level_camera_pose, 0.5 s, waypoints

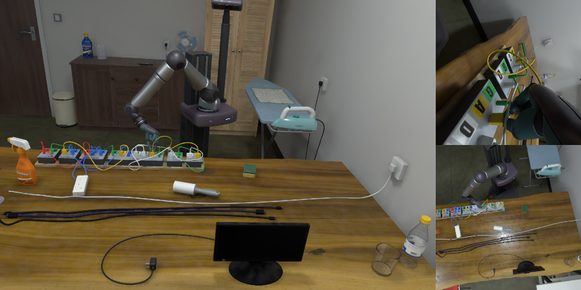R -290 802 1559, 4 84 -55, 100 0 7, 0, tips 11 43 123, 15 59 127, 7 45 63, -10 43 56, -22 41 51. Base. Camera 1647, 3 43 90, 100 -7 0
R428701640504584445600500507000t500500500i500500500m500500500r500500500l500500500 B500500500

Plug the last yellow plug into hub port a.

R426702640502584446600501505000t506523489i506469486m500499501l501500501
